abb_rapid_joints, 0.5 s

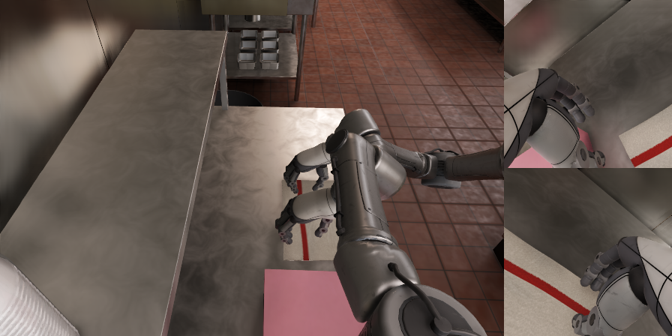R joints -1 40 6 133 35 -90 22, 490 -428 55, 0 0 -100, 100 0 0, 41, tips 14 24 134, 25 79 135, 6 83 135, -11 84 131. L joints 99 7 -79 83 -121 88 -81, 519 -222 140, 0 0 -100, -100 0 0, 49, tips 13 -18 134, 25 -83 135, 6 -83 135, -11 -84 131. Torso joints 751. Camera 616 230 787, 3 -71 -71, -100 -4 0
T_ROB_R: MoveAbsJ [-1.1,39.9,6.4,133.3,34.7,-90.0,21.8], vmax, fine, tool0;
T_ROB_R: g_MoveTo 40.5;
T_ROB_R: Set_thumb [14.2,24.0,133.6];
T_ROB_R: Set_index [24.7,78.8,135.1];
T_ROB_R: Set_middle [6.3,82.6,134.9];
T_ROB_R: Set_ring [-11.2,84.4,131.4];
T_ROB_L: MoveAbsJ [98.6,6.7,-79.1,83.4,-121.2,87.5,-81.3], vmax, fine, tool0;
T_ROB_L: g_MoveTo 49.3;
T_ROB_L: Set_thumb [13.3,-17.9,133.6];
T_ROB_L: Set_index [24.8,-83.5,135.3];
T_ROB_L: Set_middle [6.3,-83.4,135.2];
T_ROB_L: Set_ring [-11.2,-84.4,131.3];
Set_torso [750.8];

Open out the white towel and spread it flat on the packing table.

T_ROB_R: MoveAbsJ [-0.3,42.7,10.5,127.4,39.6,-87.2,17.7], vmax, fine, tool0;
T_ROB_R: g_MoveTo 49.3;
T_ROB_R: Set_thumb [13.2,18.0,133.6];
T_ROB_R: Set_index [24.7,83.8,135.1];
T_ROB_R: Set_middle [6.3,83.6,134.8];
T_ROB_R: Set_ring [-11.2,84.0,131.3];
T_ROB_L: MoveAbsJ [95.3,0.8,-83.0,78.3,-125.1,84.3,-79.0], vmax, fine, tool0;
T_ROB_L: g_MoveTo 49.1;
T_ROB_L: Set_thumb [13.4,-17.9,133.6];
T_ROB_L: Set_index [24.7,-82.7,135.6];
T_ROB_L: Set_middle [6.3,-83.8,135.4];
T_ROB_L: Set_ring [-11.3,-84.3,131.3];
